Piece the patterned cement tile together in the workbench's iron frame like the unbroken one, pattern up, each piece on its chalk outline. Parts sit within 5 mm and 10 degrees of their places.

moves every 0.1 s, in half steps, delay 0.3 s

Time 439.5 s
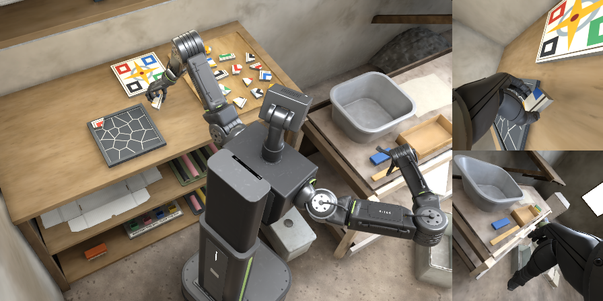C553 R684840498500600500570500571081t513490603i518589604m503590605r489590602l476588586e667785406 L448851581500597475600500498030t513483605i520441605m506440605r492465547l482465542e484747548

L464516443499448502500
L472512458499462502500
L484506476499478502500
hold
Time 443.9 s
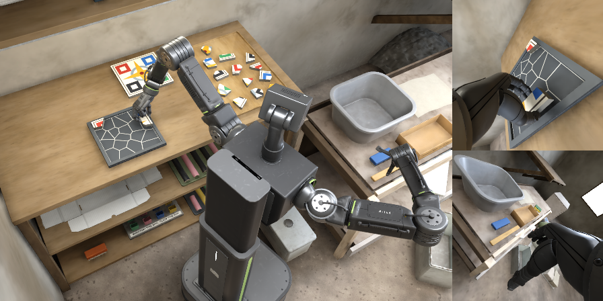C553 R684840498500600500570500571081t513490603i518589604m503590605r489590602l476588586e667785406 L437856562515597479583499556030t513483604i520441605m505440606r492464547l482465542e475753546

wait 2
L499500497498502499500
L499502497498504499500
L499508497498504499500
L499512497
L499518497
L499520497
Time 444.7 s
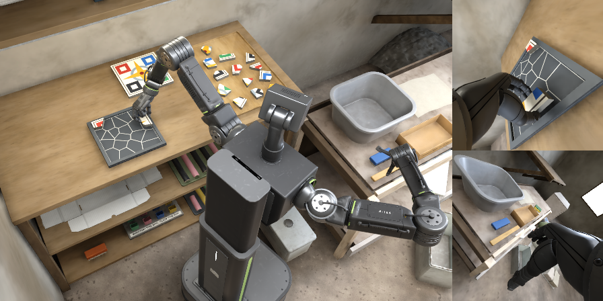C553 R684840498500600500570500571081t513490603i518589604m503590605r489590602l476588586e667785406 L437856562515596478584500555030t513483604i520441605m505440606r492464547l482465542e475753547

L501516498
L501510498
hold
hold
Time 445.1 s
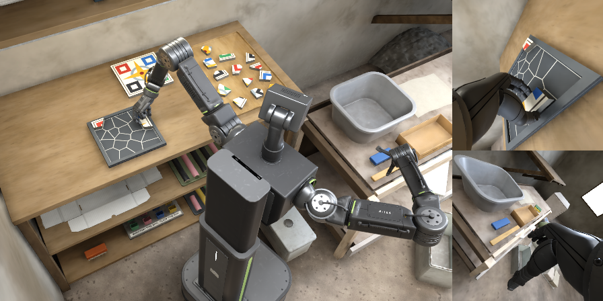C553 R684840498500600500570500571081t513490603i518589604m503590605r489590602l476588586e667785406 L437860562515596477584500554030t513483604i520441605m505440606r492464547l482465542e474756548

hold
Lt500489498i499506499m500506498
Lt500496500i500502500m500502500
Lt500501500i500499500m500499500
Li500499500m500499500
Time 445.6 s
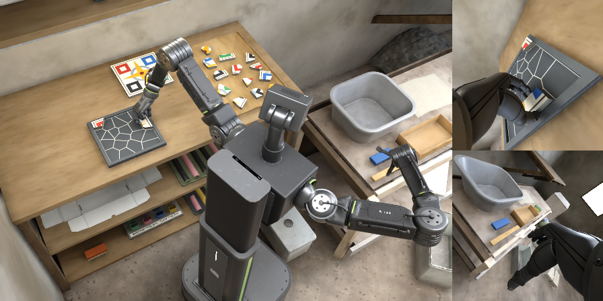C553 R684840498500600500570500571081t513490603i518589604m503590605r489590602l476588586e667785406 L437860562515596478584499554030t513483604i520441605m505440606r492464547l482465542e474756548

Lt500502500i500498500m500499500
Lt500503500i500498500m500498500
Lt500507500i500493499m500494499r500501501l500501501
Lt500515500i500488499m500489499r500502503l501502502
